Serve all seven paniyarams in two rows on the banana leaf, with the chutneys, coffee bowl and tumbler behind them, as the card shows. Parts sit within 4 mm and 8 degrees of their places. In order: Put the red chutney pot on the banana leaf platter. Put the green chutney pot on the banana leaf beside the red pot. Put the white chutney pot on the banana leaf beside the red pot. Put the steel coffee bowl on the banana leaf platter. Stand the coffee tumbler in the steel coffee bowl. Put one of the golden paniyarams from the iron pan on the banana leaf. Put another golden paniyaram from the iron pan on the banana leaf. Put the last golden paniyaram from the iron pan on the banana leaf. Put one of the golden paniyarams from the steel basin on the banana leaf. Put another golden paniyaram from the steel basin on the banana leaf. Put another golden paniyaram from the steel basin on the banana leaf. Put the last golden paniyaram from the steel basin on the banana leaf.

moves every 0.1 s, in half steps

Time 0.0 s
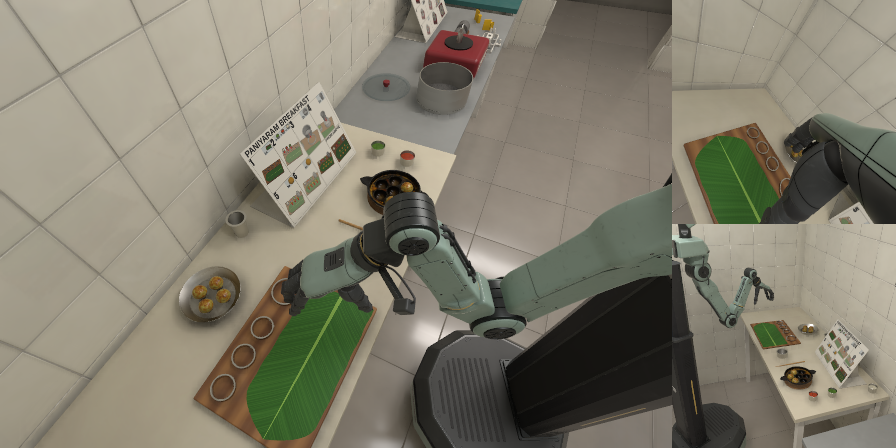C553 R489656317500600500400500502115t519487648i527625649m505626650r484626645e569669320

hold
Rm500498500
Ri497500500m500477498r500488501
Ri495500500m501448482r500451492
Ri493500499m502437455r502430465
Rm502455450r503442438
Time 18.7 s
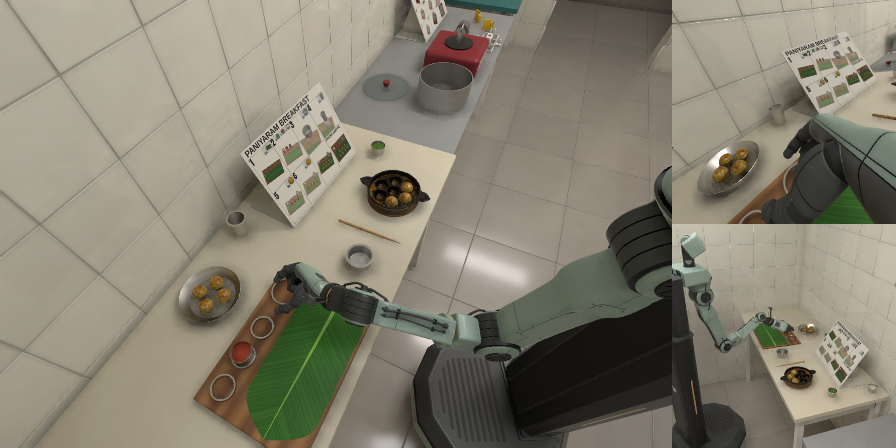C553 R453715355422562490488501599047t519510649i520601650m508552589r486549579e583712321

R549496592502506500500
R549496592500506500500
R551496592500508500500
R551496592500508500500
R549500592500508500500
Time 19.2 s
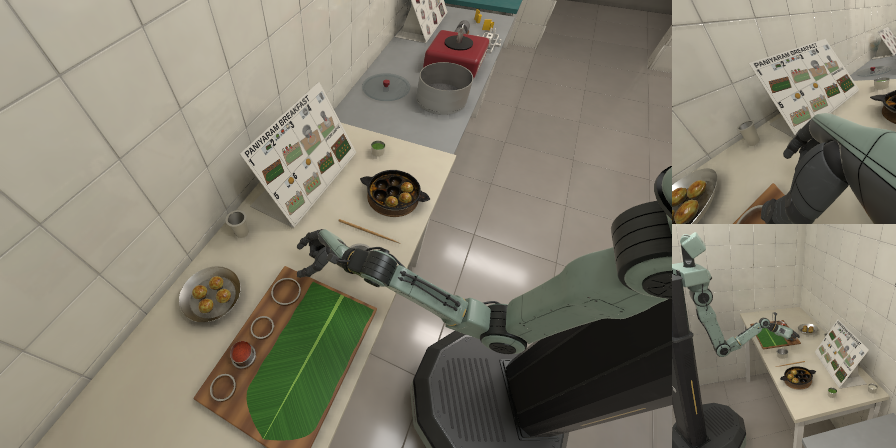C553 R467714381422562495494501600047t519510649i520601650m508552589r486549579e591714326

R549498590502508500500
R549498590502506500500
R549500592500506500500
R551500594500508500500
R551498592502508500500
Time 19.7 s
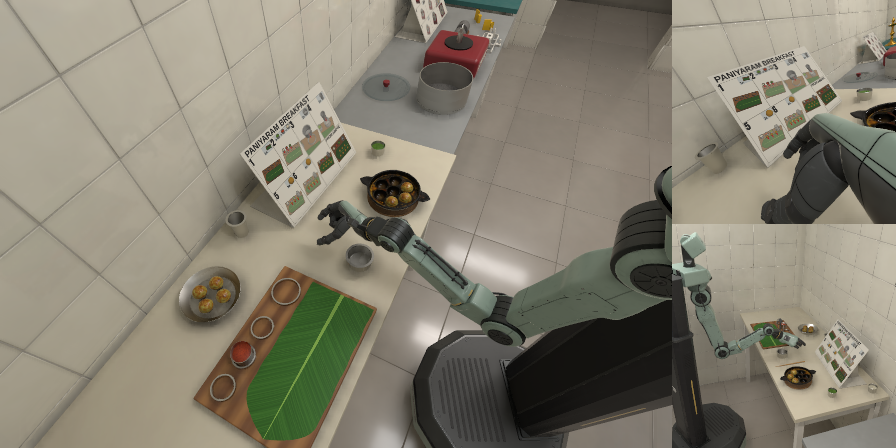C553 R480714407421562499499500600047t519510649i520601650m508552589r486549579e594714331

R549500590502508500500
R549500592500508500500
R549500592500506500500
R551502592500506498500
R551500592500508500500
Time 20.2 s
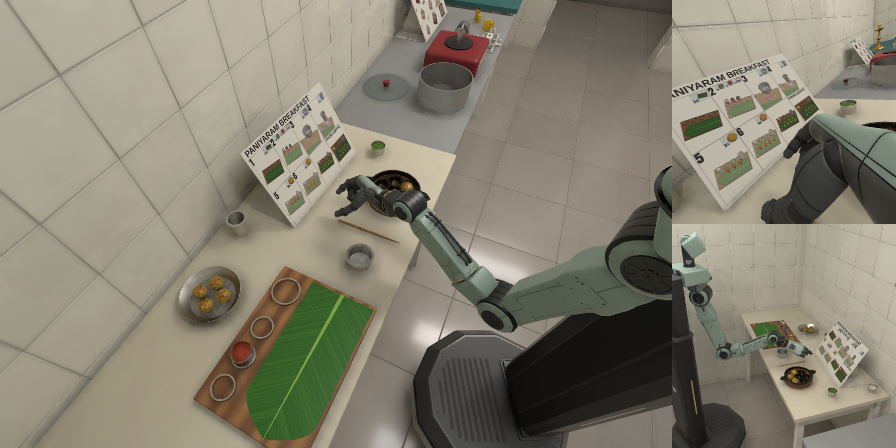C553 R492714430421562503504500600047t519510649i520601650m508552589r486549579e594713339

R549500590500508500500
R549502592502508500500
R551502592502508498500
R551502592500508498500
R549502592500508500500
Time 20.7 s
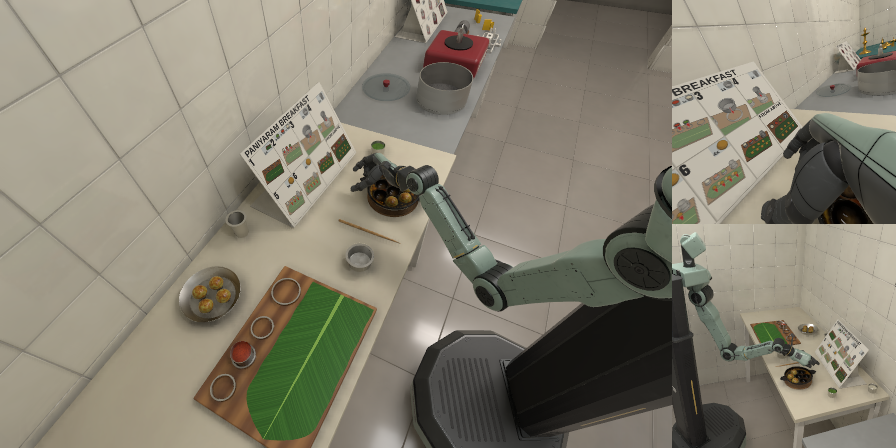C553 R507714459422562508511501599047t519510649i520601650m508552589r486549579e593709351

R549504590500506500500
R549504590502508500500
R551504592502508500500
R551506592500508500500
R549508592500508498500
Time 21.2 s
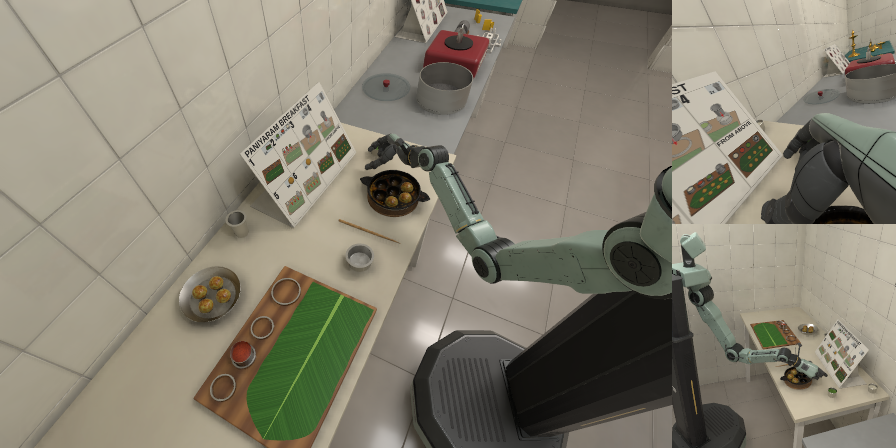C553 R521716485422561513517501599047t519510649i520601650m508552589r486549579e594702367

R549508590502510498500
R547510586502510500500
R545514582500510500500
R538516569500510500500
R530516555500508498500
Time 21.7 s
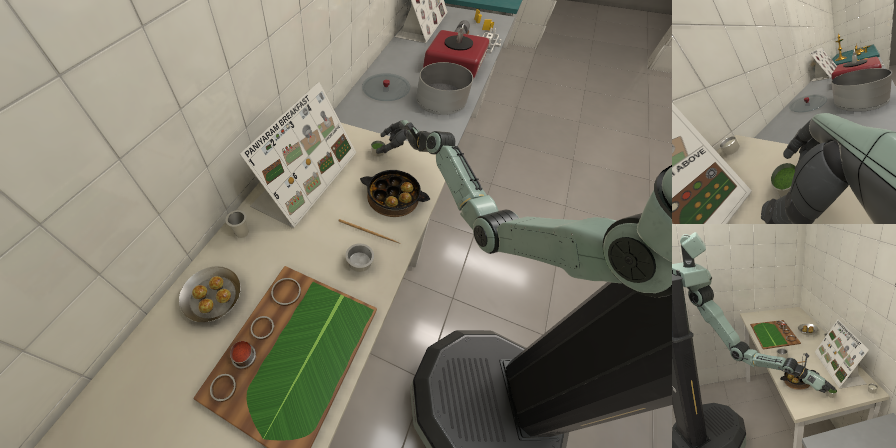C553 R533720507423561519524501597047t519510649i520601650m508552589r486549579e595692382

R519518535500508498500
R509516518
R504510506502504500500
R500504502
hold
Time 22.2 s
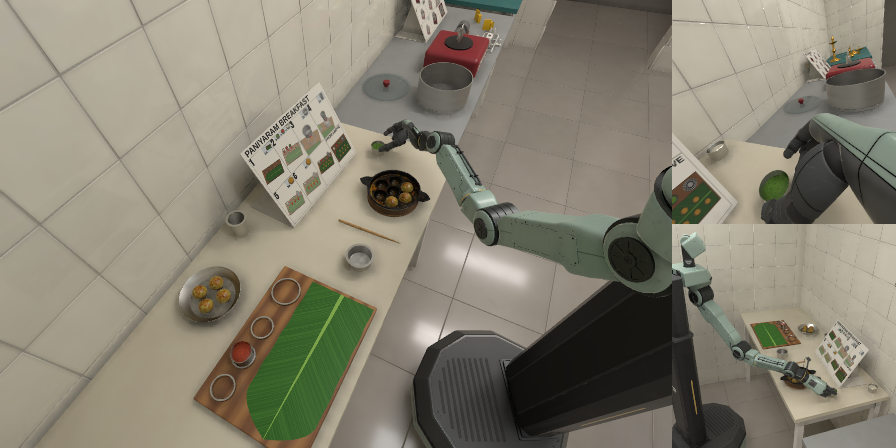C553 R535722511424561522527500596047t519510649i520601650m508552589r486549579e595689386

hold
R496506500
R492514500
R486522502
R484526503
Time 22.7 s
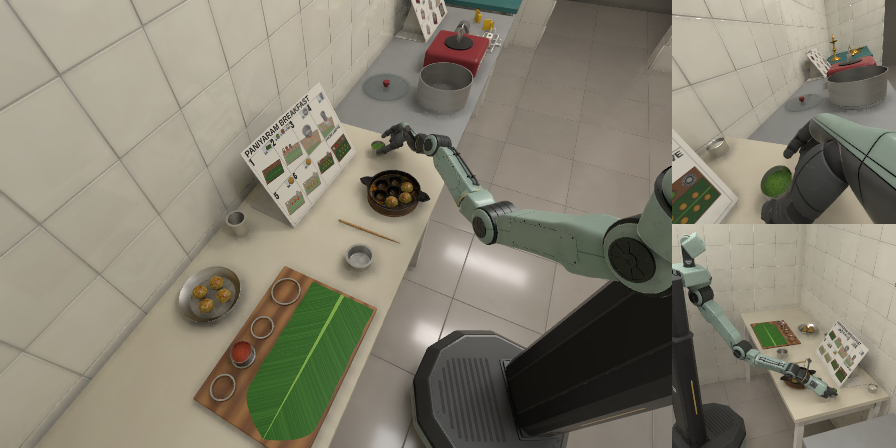C553 R533726511424561522527500596047t519510649i520601650m508552589r486549579e594688386

R486526504500502498500
R488522502
R490516502500500500500
R494510502
R498504502
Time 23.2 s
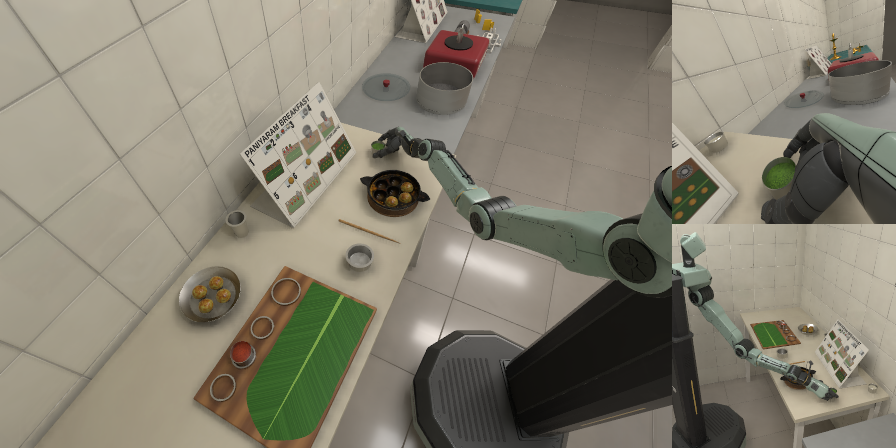C553 R530731512424562522528500596047t519510649i520601650m508552589r486549579e592686388

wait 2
Rt500501500
Rt500505500i500496500
Rt500508500i500493500
Rt500510500i500490500
Rt500511500i500489500
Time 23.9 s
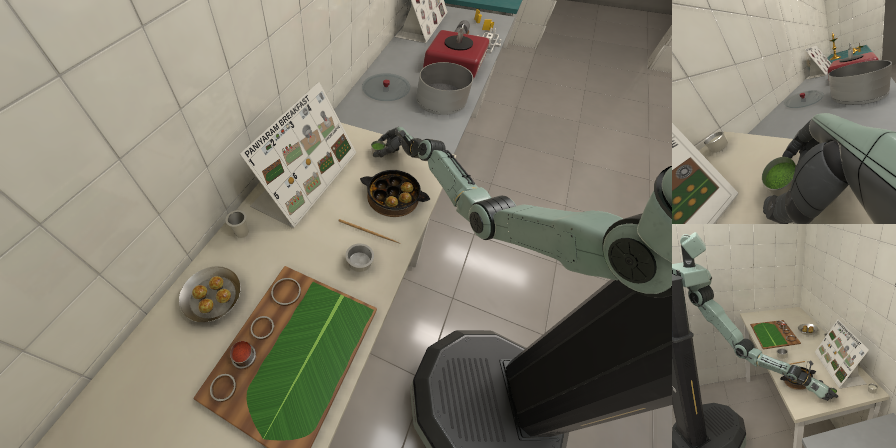C553 R530731512424562522528500596036t519518649i520594650m508552589r486549579e592685389

Rt500510500i500489500
Rt500498500i500498500
Rt501502499i501495499m500500499
Rt501508498i501490498m500500497r500500497
Rt501514498i502487498m500500496
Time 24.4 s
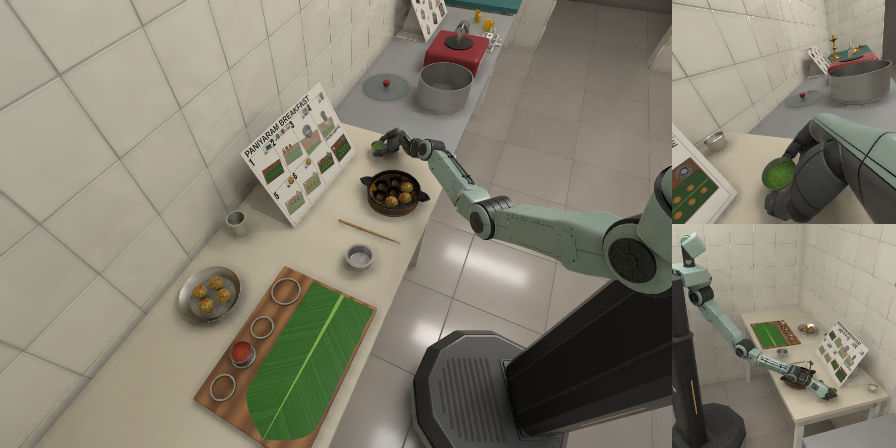C553 R530731512424562522528500596030t520521649i520588650m508552588r486549579e592686389

Rm500500496r500500496
Rt500514498i501487498m500500496r500500497
Rm500500496r500500497
Rt501514498m500500496r500501497
hold
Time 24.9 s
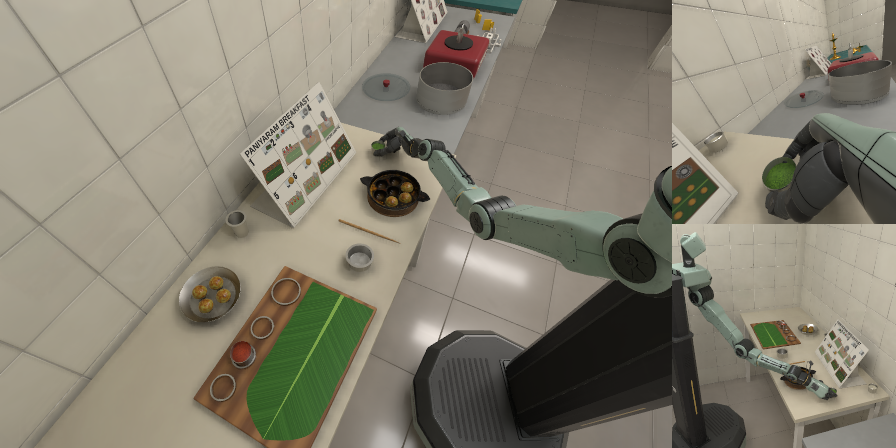C553 R530731512424562522528500596029t519522649i519587650m508552581r486549573e592685389

R500498498m500500496r500501497
R500488498
R496478498m500501497r500501497
R484474485500496500500
R471474469500492500500m500502498r500501498
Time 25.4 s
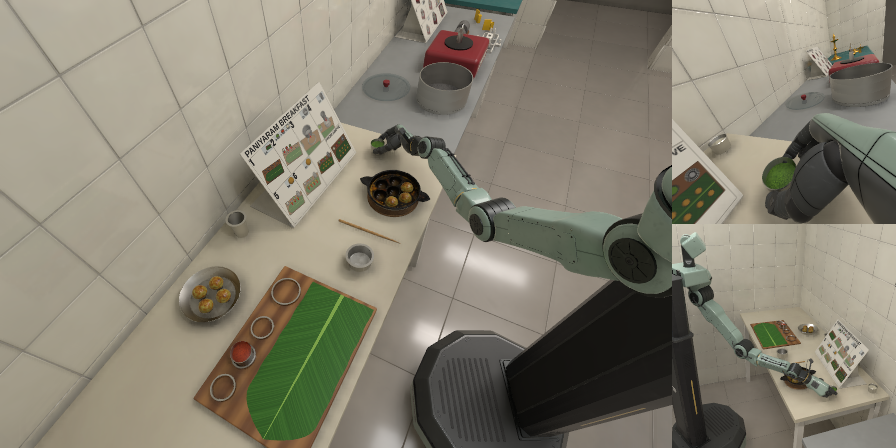C553 R529727511424562521527500596029t519522649i519588650m508553577r486551569e592687387

R454478452500492500500
R440482442500492500500
R432486430500490500500
R431486424500490500500
R433488422500492500500
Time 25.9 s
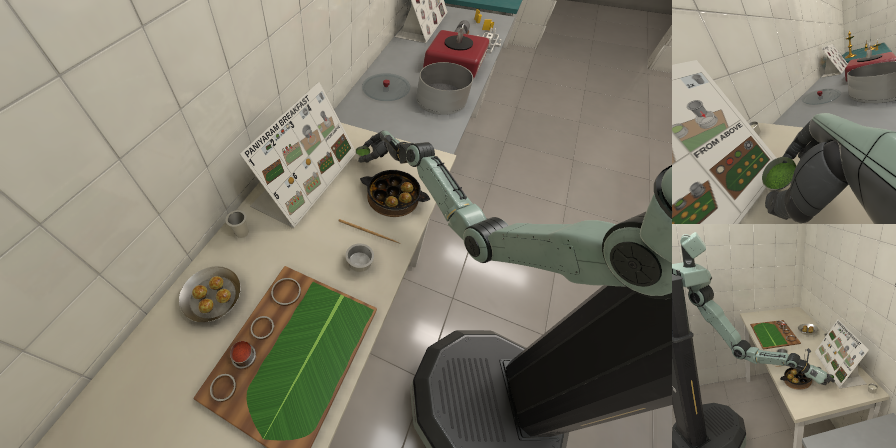C553 R515723496423562516520500598030t519522649i519588650m508555575r486551568e588695376

R433490422500492502500
R435492420500492502500
R435492418498492500500
R437492416498492500500
R439492414500492500500
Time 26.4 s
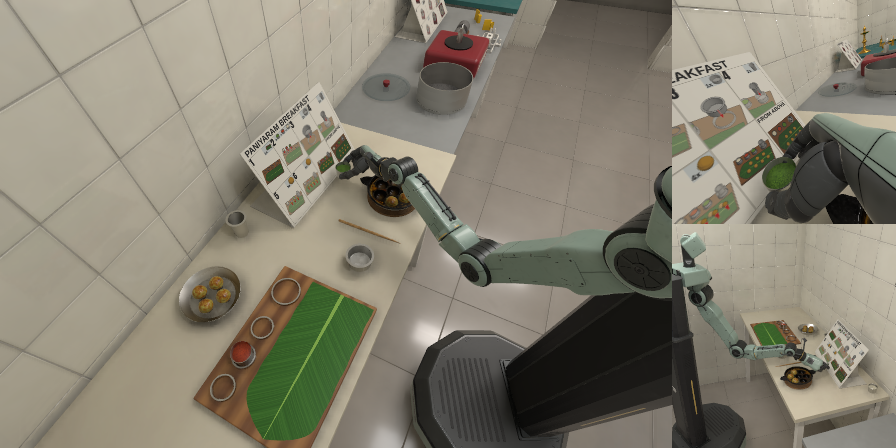C553 R495720471422562510513500599030t519522649i519588650m508555575r486551568e584702363

R441494414500492502500
R441492414500492502500
R441492412500492500500
R445496410500492500500
R447496410500492500500
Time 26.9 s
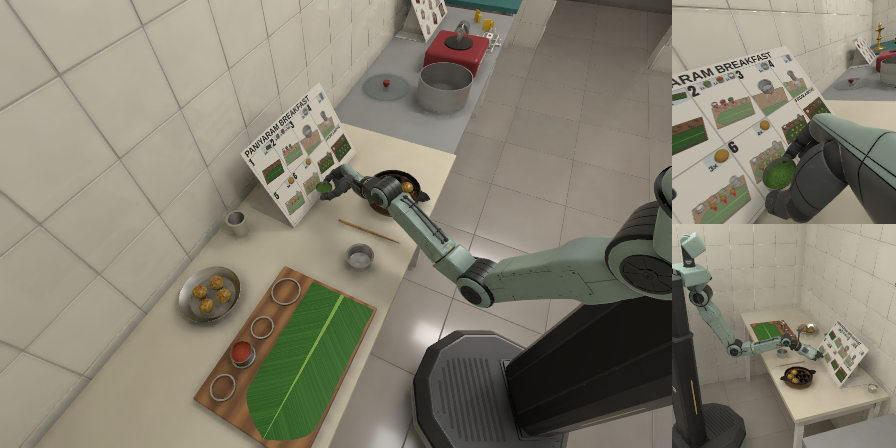C553 R479718446422562505506500600030t519522649i519588650m508555575r486551568e582706351

R449496408498492500500
R449494408498492500500
R451496406500492500500
R453496406500494502500
R457496405500494502500
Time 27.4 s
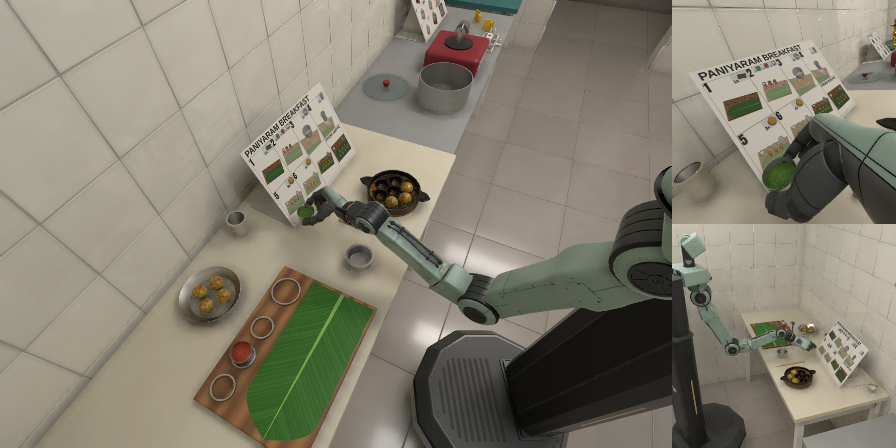C553 R465717419421562500501500600030t519522649i519588650m508555575r486551568e581708341

R457496403500492500500
R457496403500492500500
R461498405498492500500
R463500403498492500500
R463498401500492500500
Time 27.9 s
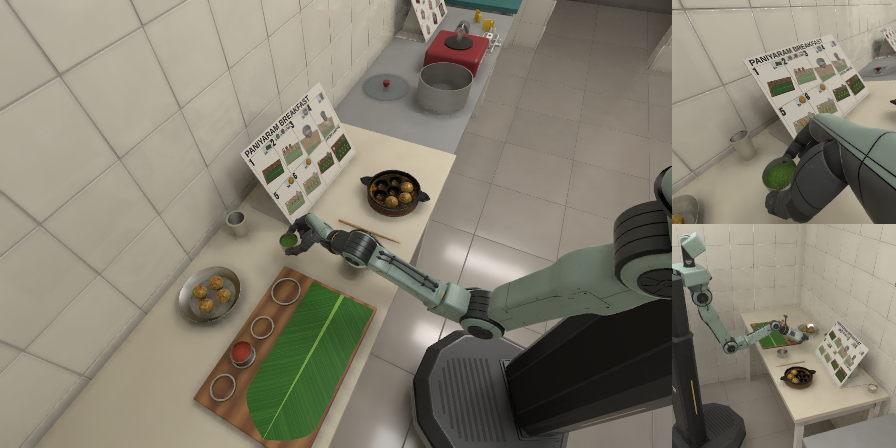C553 R454717392422562495494500600030t519522649i519588650m508555575r486551568e580710332

R465498401500492500500
R467500401500492500500
R469502401498490500500
R469504399498490500500
R471504399500490500500
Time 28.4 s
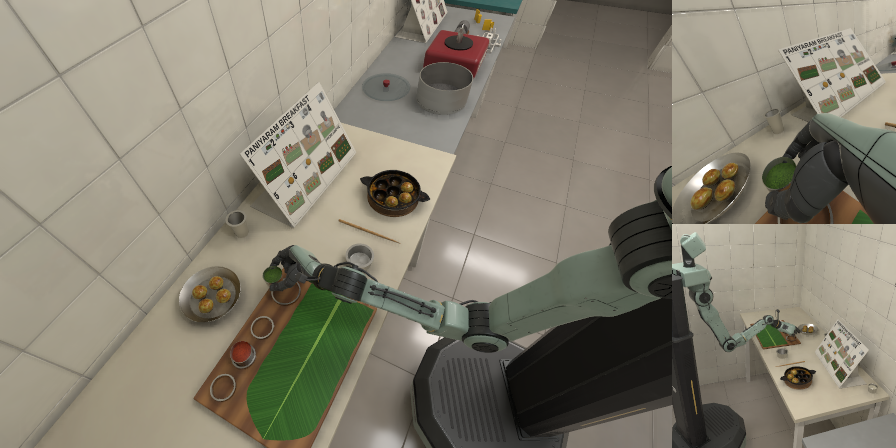C553 R446717364422562489487500599030t519522649i519588650m508555575r486551568e578710325

R475506401500490500500
R479508407500490500500
R483512421498492502500t500514498r500501499
R486516437498492502500
R491518458500492500500
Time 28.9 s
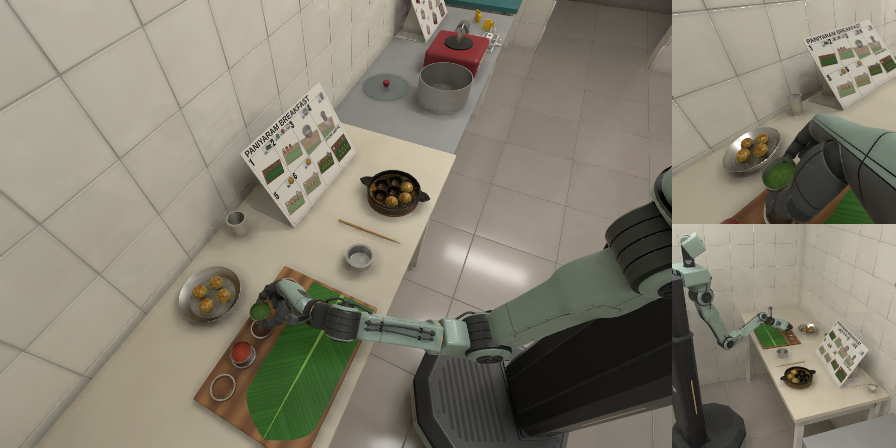C553 R440720340423561483479500598030t519522649i519588650m508555575r486552567e577710319

R495516476500494500500
R498510490500496500500
hold
hold
hold
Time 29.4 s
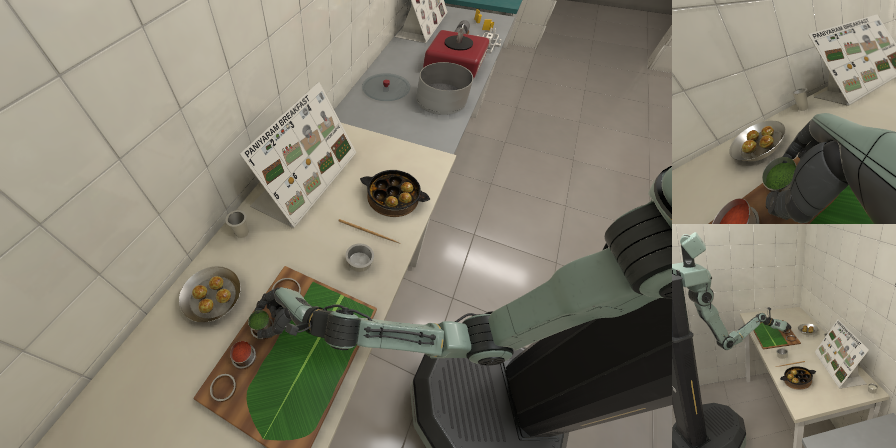C553 R440722337424562481476500597030t519522649i519588650m508555575r486552567e577710318

R500506502
R502514502
R502518500
R500516500
R500512500
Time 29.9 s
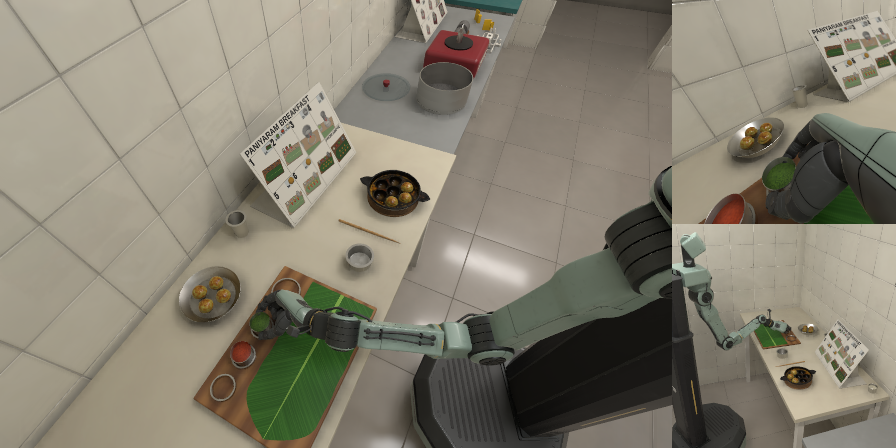C553 R440726337423562481476500597030t519522649i519587650m508555575r486552567e578710318

R502510500t501510498i502490498
Rt500504500i501497500
Rt499500500i500501500
hold
Rt500500499i500501500
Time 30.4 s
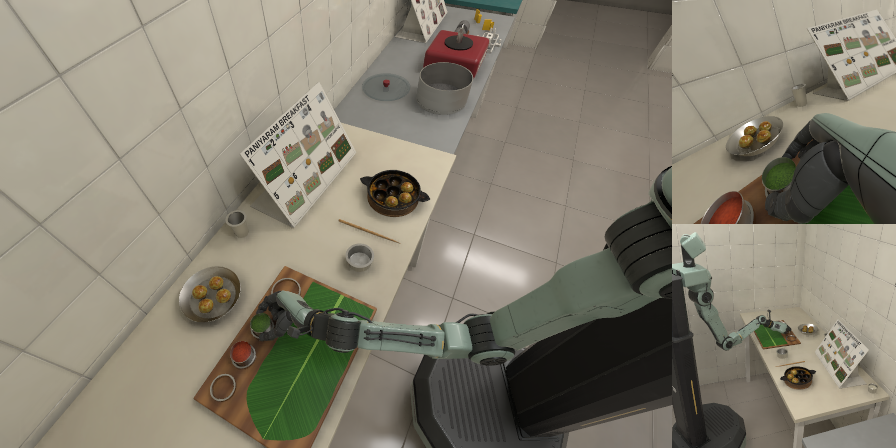C553 R440727337424562481476500597032t518520649i519589650m508555575r486552567e578710318

Rt500499500i500501500
Rt500497500i500503500
Rt501494500i500507499m500499504r500498503
Rt501493500i500509500m500499507r500497507
Rt501496500i500506500m500500507r500497508
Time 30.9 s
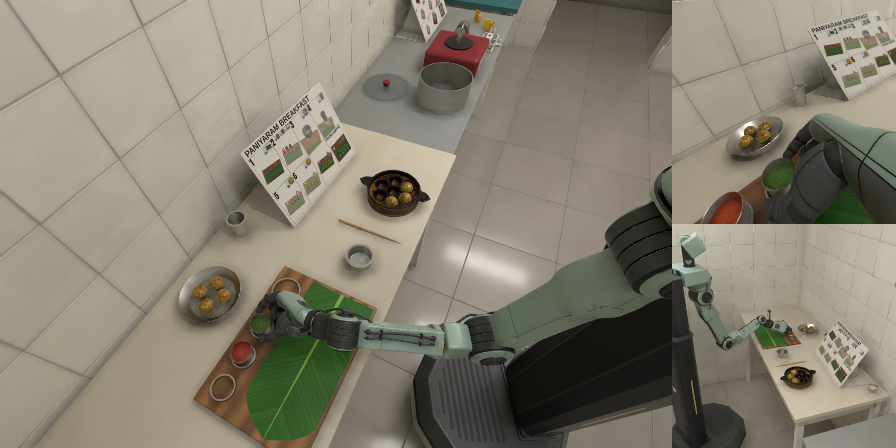C553 R440727337424562481476500597042t519514649i519598650m508553581r486549572e578710318

Rm500500507r500498507
Rm500499506r500500505
Rm500499505r500500504
Rm500499503
Rm500500502
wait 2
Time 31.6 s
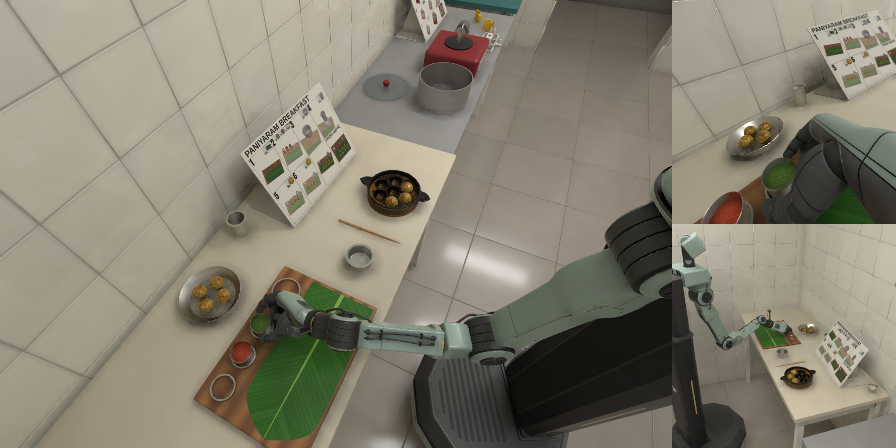C553 R440727337424562481476500597043t520513649i519599650m508552589r486548580e578710318

R504492502
R510482502t500499500i500502500
R518470505t500497500i500503500
R522462507500498500500
R508462510500488498500
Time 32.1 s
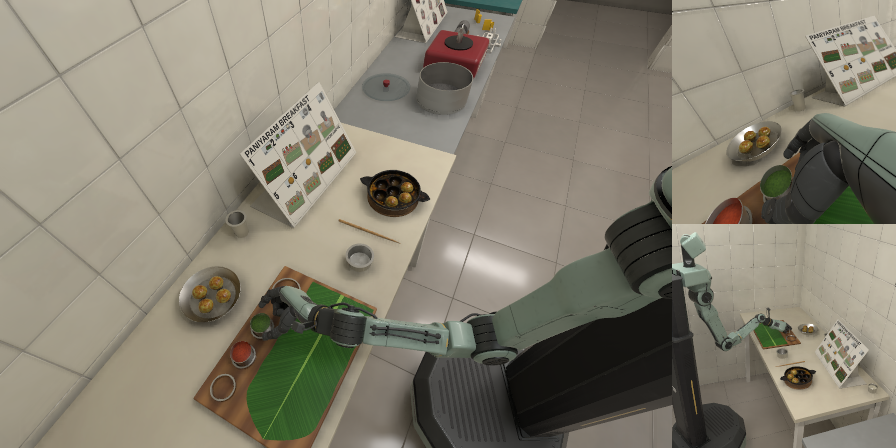C553 R443721338424562481476500597046t519511649i519601650m508553589r486548580e580711319

R489464516500478498500
R475454523500470498500
R469442531500466498500
R463432535502466498500
R461430537502466496500
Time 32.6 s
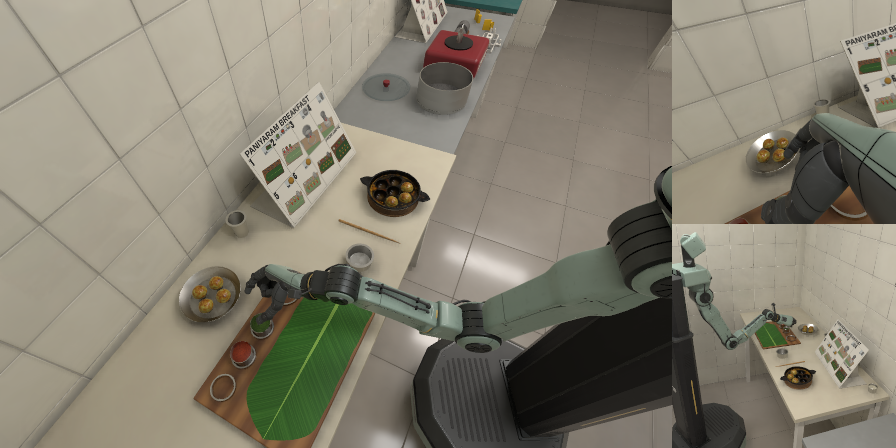C553 R437707343433563462450500587047t519510649i519601650m508553589r486548580e571707326

R457426539502466496500
R457426539502466496500
R457428539502466496500
R459430537502466498500
R463436533502468498500
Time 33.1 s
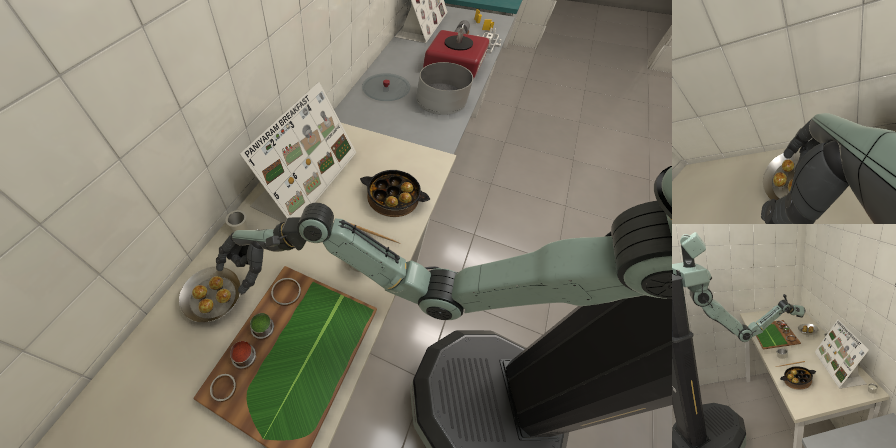C553 R426687353451566444425500566047t519510649i519601650m508553589r486548580e551692341

R467444529502470498500
R473458521502476498500
R483472515502480498500
R490484508500486500500
R496492504500492500500
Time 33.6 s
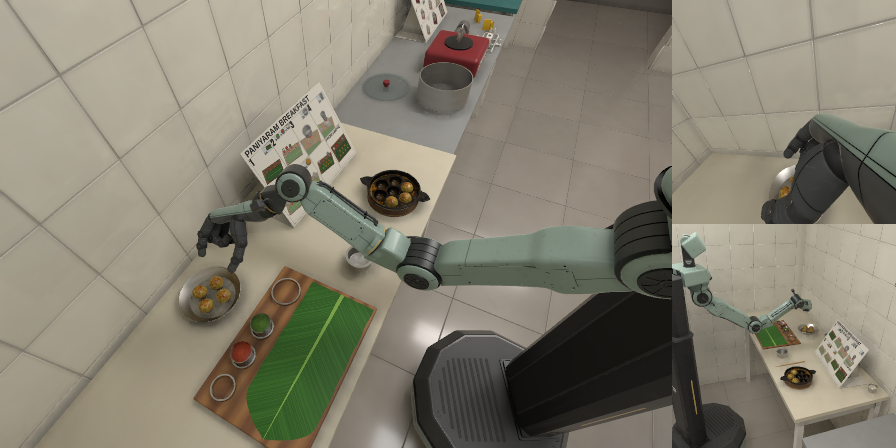C553 R420677358465568435412500548047t519510649i519601650m508553589r486548580e540677351

R498498502500496500500
R500500500
hold
hold
hold
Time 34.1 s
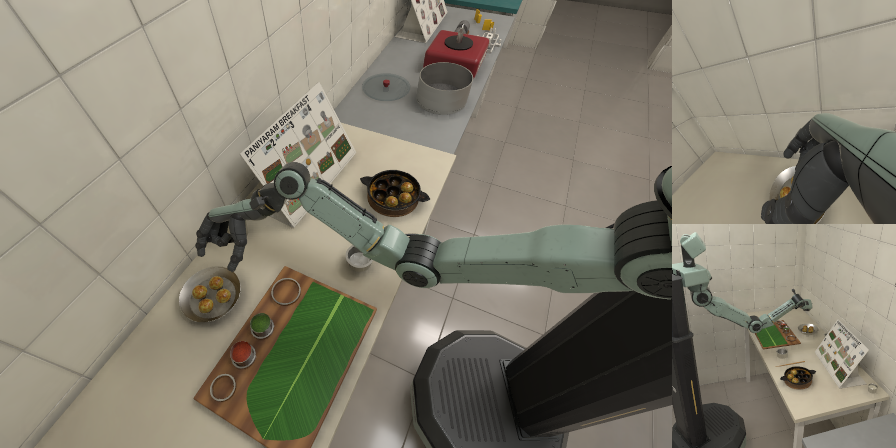C553 R420677358467568435411500546047t519510649i519601650m508553589r486548580e539676352

B500500496
B500500489
B500500480
B500500473
R500500504 B500500466
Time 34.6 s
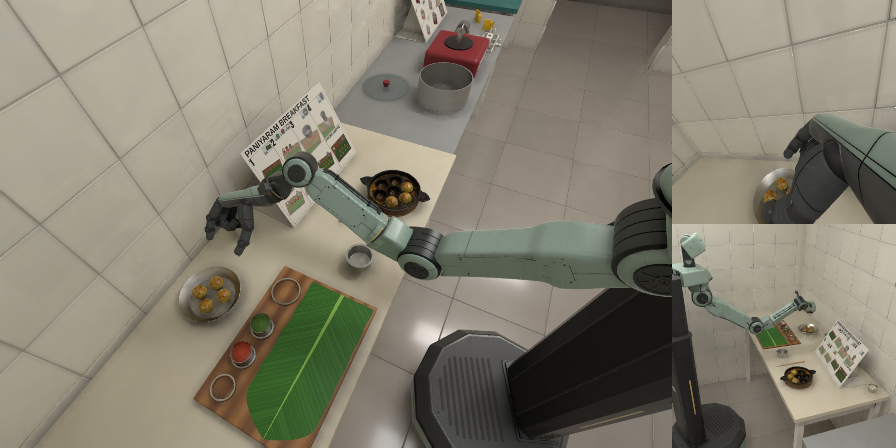C553 R423677372462568437414500552047t519510649i519601650m508553589r486548580e541676357

B500500459
R502500502 B500500453
R502498502 B500500448
B500500443
B500500440
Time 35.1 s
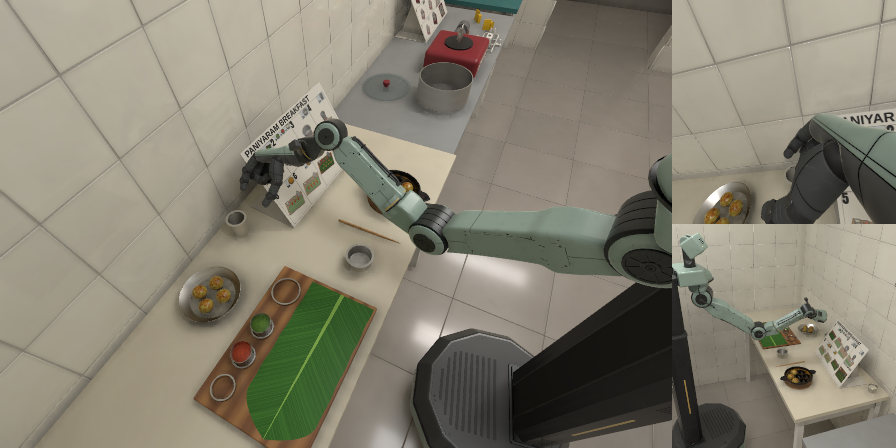C553 R436677408452568445425500566047t519510649i519601650m508553589r486548580e550676374

B500500437
R500500500 B500500435
B500500434
B500500434
B500500435
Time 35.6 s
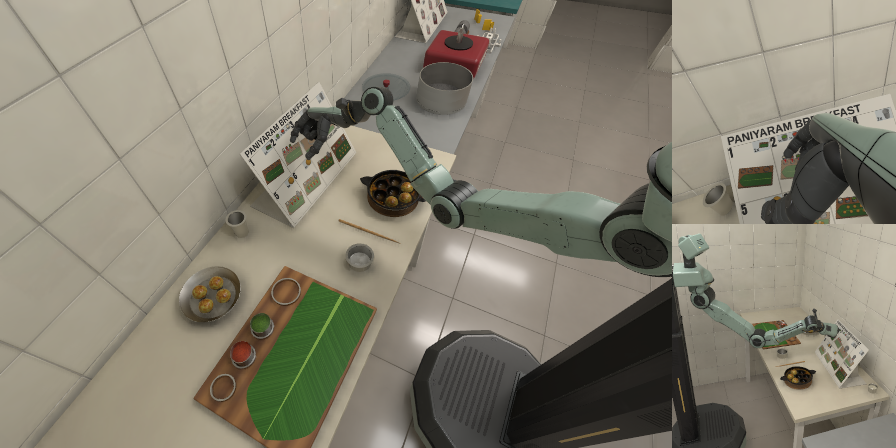C553 R465677455440568458443500582047t519510649i519601650m508553589r486548580e567676393

B500500438
B500500441
B500500444
B500500448
B500500454
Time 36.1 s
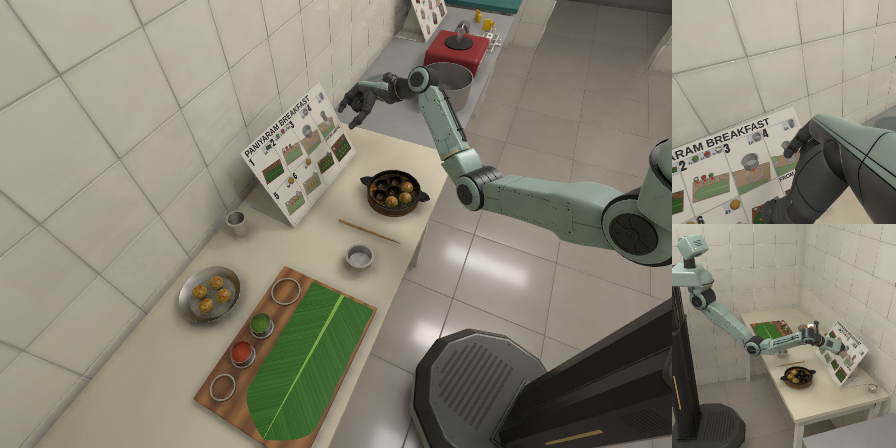C553 R503677491431568474465500594047t519510649i519601650m508553589r486548580e585676406

B500500461
R498500498 B500500467
B500500474
R498500498 B500500482
R496500498 B500500490
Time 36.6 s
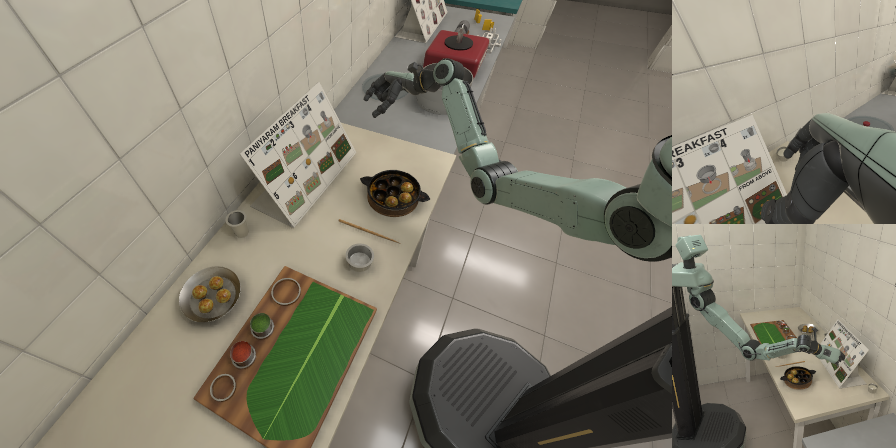C553 R521677503429568481475500597047t519510649i519601650m508553589r486548580e596676411

B502500497
B508500500
B519500501
B530500501
B539500501
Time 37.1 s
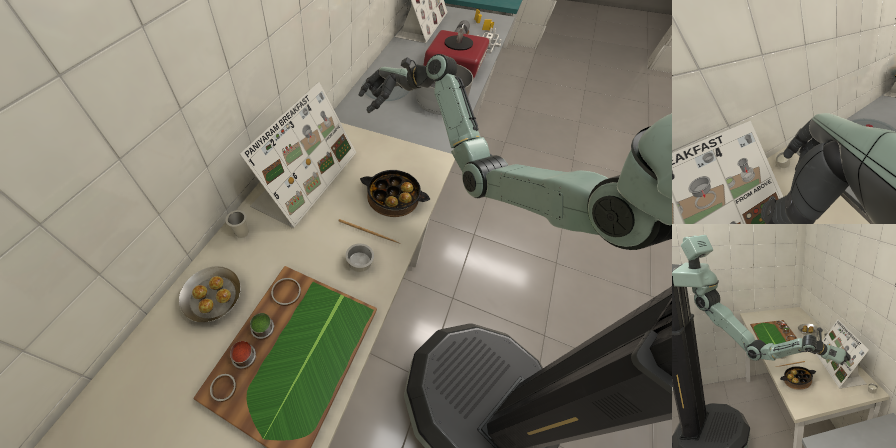C553 R515677511429568482475500597047t519510649i519601650m508553589r486548580e591676416

B546500501
B552500500
B556500500
B557500501
B555500501
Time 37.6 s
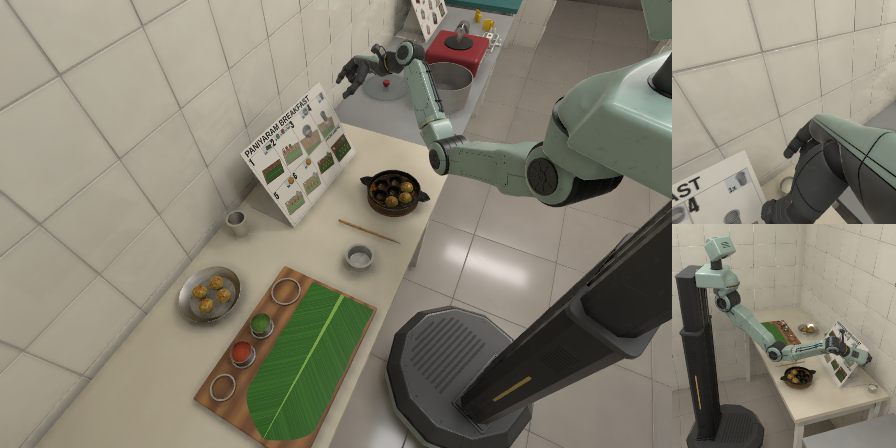C553 R495677533429568481475500597047t519510649i519601650m508553589r486548580e572676438

B552500501
B546500500
B538500500
B529500500
B518500501
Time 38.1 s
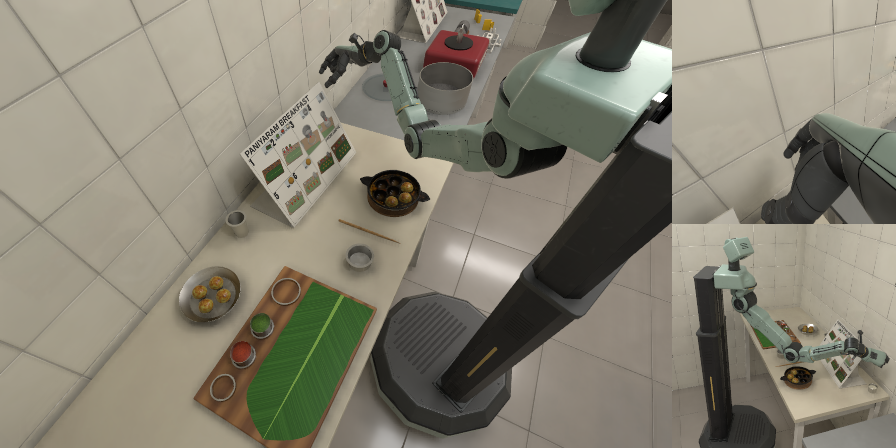C553 R480678550429568481475501597047t519510649i519601650m508553589r486548580e557676456

B507500500
hold
hold
hold
hold
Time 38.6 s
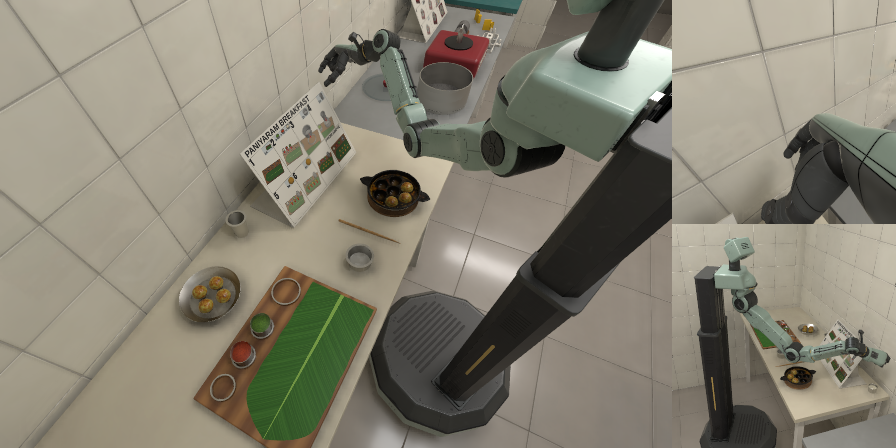C553 R480677550429568481475500597047t519510649i519601650m508553589r486548580e555676457

hold
hold
hold
R502502502
R506508506
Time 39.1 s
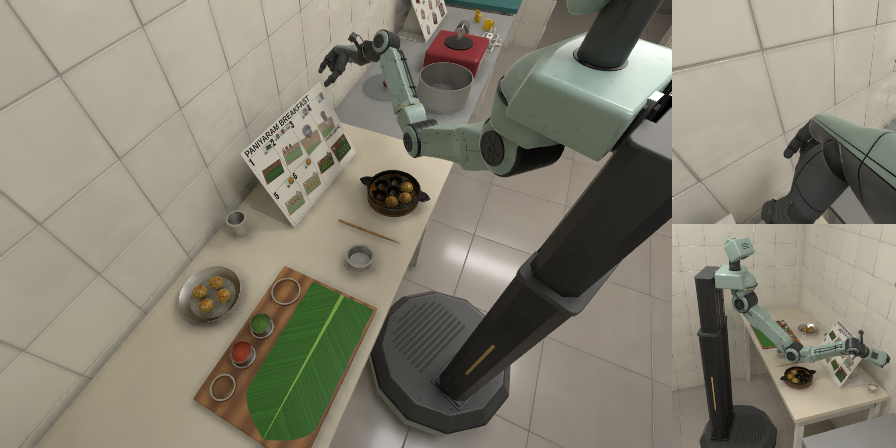C553 R480678550429568481475500597047t519510649i519601650m508553589r486548580e556676457

R508524508500502500500
R510542508
R512562508500502500500
R514576508
R514588510
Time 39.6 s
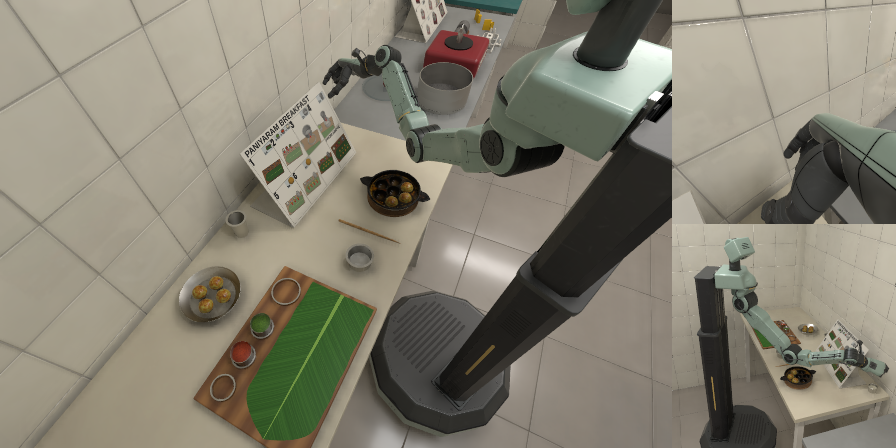C553 R483691552429568482476501597047t519510649i519601650m508553589r486548580e558680455

R514594510502502500500
R514594508
R510588506500504500500
R506576504
R504562502
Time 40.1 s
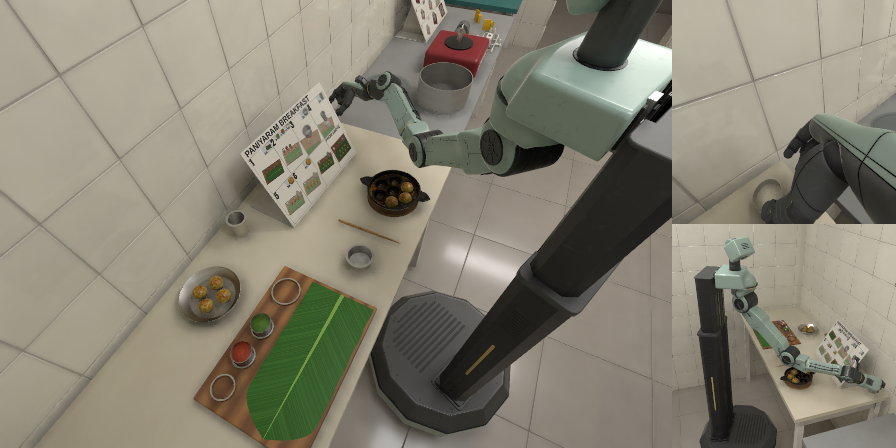C553 R486717555428568483477500597047t519510649i519601650m508553589r486548580e560683453

R502542502
R502528500
R500512500
hold
hold
hold
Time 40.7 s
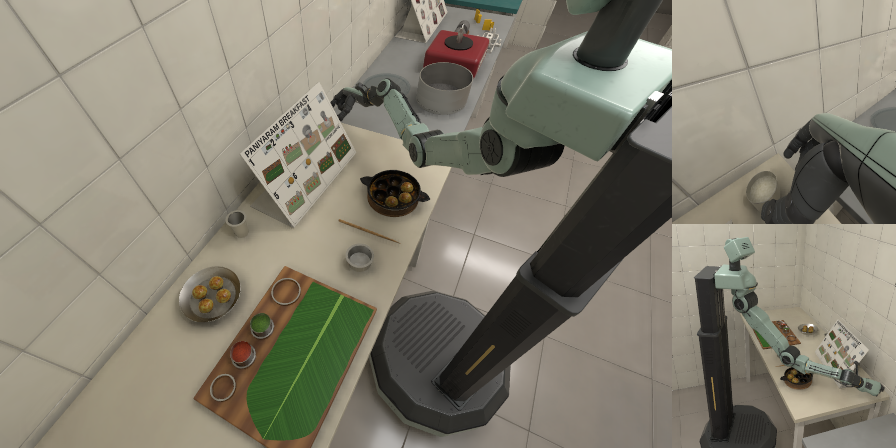C553 R486722555429568483478500597047t519510649i519601650m508553589r486548580e560683453

R492504496
R482510489500498500500
R470518485
R467522483500498500500
R472526487
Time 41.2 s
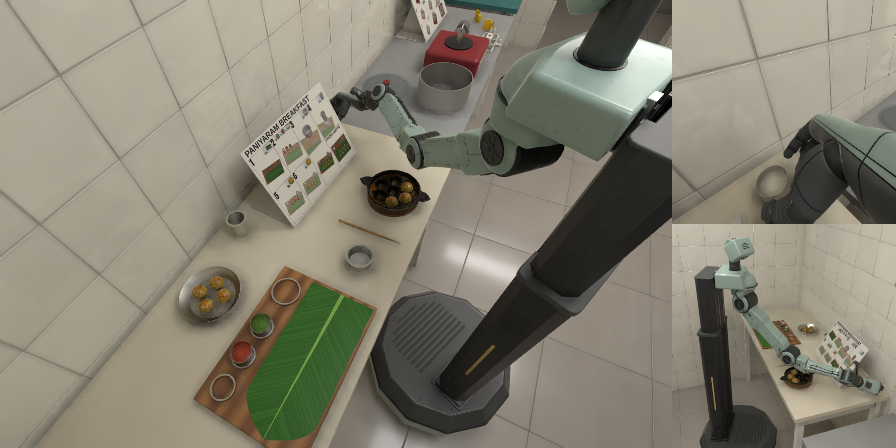C553 R481725552429568482476500597047t519510649i519601650m508553589r486548580e558683452

R480526493
R488520498
R492514500
R496508500
hold
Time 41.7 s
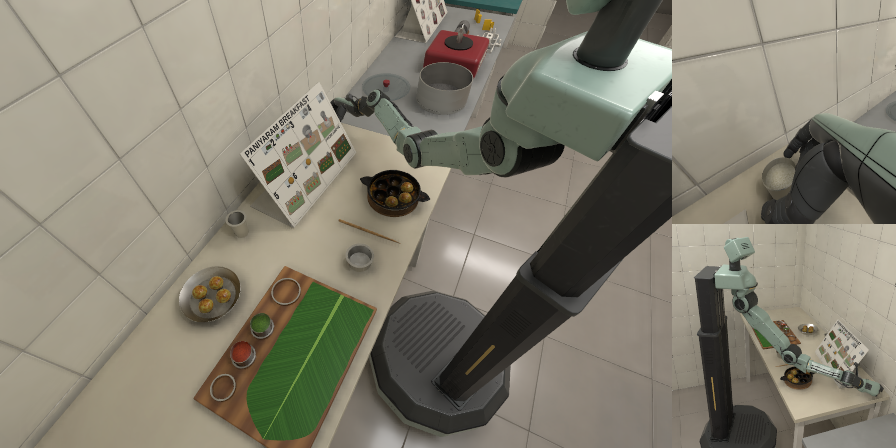C553 R477730551429568482476500597047t519510649i519601650m508553589r486548580e556682452

hold
Rt500504500i500497500
Rt500508500i500494500
Rt500511500i500491500
Rt500511500i500490500
Rt500510500i500489500
